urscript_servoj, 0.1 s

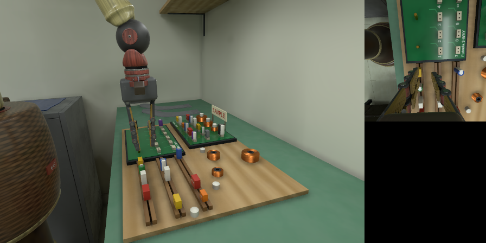R joints 8 12 37 105 1 26 -105, 492 -59 97, 0 1 -100, 99 10 0, 30. Torso joints 263. Camera 511 -604 325, 16 94 -31, 98 -18 -4
servoj([0.1346, 0.2042, 0.6471, 1.8331, 0.0205, 0.4522, -1.8254])
rq_move(196)
set_torso([0.263])

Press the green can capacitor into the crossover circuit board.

servoj([0.2289, 0.2139, 0.6557, 1.8307, -0.0037, 0.4372, -1.8986])
